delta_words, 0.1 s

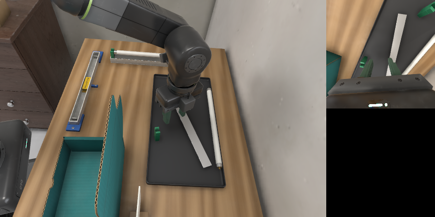R 68 496 345, -1 100 0, 86 1 52, 44. Camera 567, 6 80 59, 100 -7 0

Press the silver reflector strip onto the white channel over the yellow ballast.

R right 41 down 8 near 24 cw 8
